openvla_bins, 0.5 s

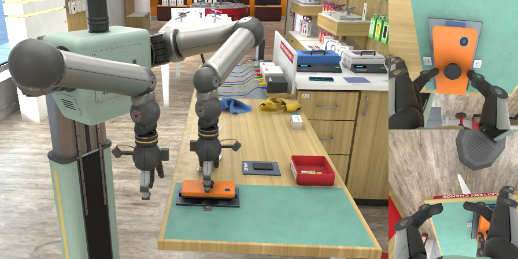R -125 172 1108, 0 93 37, 5 -37 93, 36, tips 0 -28 129, 23 94 137, 0 26 131, -23 94 137. L 41 157 1221, 0 93 36, -8 36 -93, 56, tips 0 37 144, 23 -96 135, 0 -37 147, -23 -98 133. Base. Camera 651, 0 -93 -37

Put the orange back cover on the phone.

128 128 128 128 128 128 74 128 128 128 128 128 128 128 128 128 128 128 128 127 86 116 128 128 128 114 128 128 128 128 126 126 128 128 128 128 128 128 128 128 128
